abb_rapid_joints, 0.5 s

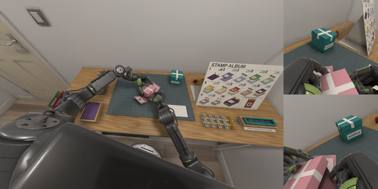R joints 7 6 -44 106 -21 -51 101, 466 71 71, 38 73 -56, 89 -46 -1, 26, tips 15 19 125, 15 75 125, 6 44 74, -10 40 66, -21 39 60. L joints 34 39 -38 84 97 -58 1, 493 120 98, -35 -66 -66, -89 45 1, 57, tips 15 2 125, 15 -95 126, 7 -44 65, -10 -42 57, -22 -42 52. Torso joints 456. Base. Head 19 55. Camera 91 25 614, 54 19 -82, 33 -95 0
T_ROB_R: MoveAbsJ [7.2,5.5,-43.8,106.2,-20.6,-51.0,100.6], vmax, fine, tool0;
T_ROB_R: g_MoveTo 26.0;
T_ROB_R: Set_thumb [14.9,18.6,124.5];
T_ROB_R: Set_index [15.3,75.3,125.2];
T_ROB_R: Set_middle [6.5,43.8,74.0];
T_ROB_R: Set_ring [-9.7,40.2,66.3];
T_ROB_R: Set_little [-21.0,38.7,60.0];
T_ROB_L: MoveAbsJ [34.4,39.3,-38.0,84.2,97.3,-57.7,1.3], vmax, fine, tool0;
T_ROB_L: g_MoveTo 56.8;
T_ROB_L: Set_thumb [14.9,2.4,124.8];
T_ROB_L: Set_index [14.7,-94.8,125.8];
T_ROB_L: Set_middle [6.7,-44.1,64.6];
T_ROB_L: Set_ring [-10.3,-41.7,57.3];
T_ROB_L: Set_little [-21.7,-41.5,52.0];
Set_torso [456.2];
Set_base [0.0,0.0,0.0];
Set_head [19.1,55.0];

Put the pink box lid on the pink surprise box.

T_ROB_R: MoveAbsJ [7.2,5.5,-43.8,106.2,-20.7,-51.0,100.6], vmax, fine, tool0;
T_ROB_R: g_MoveTo 37.2;
T_ROB_R: Set_thumb [14.8,10.5,124.0];
T_ROB_R: Set_index [15.3,83.3,125.2];
T_ROB_R: Set_middle [6.5,43.9,74.1];
T_ROB_R: Set_ring [-9.7,40.2,65.9];
T_ROB_R: Set_little [-20.7,38.7,60.1];
T_ROB_L: MoveAbsJ [35.0,40.5,-40.2,88.2,91.2,-55.4,5.3], vmax, fine, tool0;
T_ROB_L: g_MoveTo 42.0;
T_ROB_L: Set_thumb [15.2,-4.8,125.8];
T_ROB_L: Set_index [14.9,-87.8,126.7];
T_ROB_L: Set_middle [6.6,-44.2,64.5];
T_ROB_L: Set_ring [-10.5,-41.8,57.2];
T_ROB_L: Set_little [-21.3,-41.5,51.9];
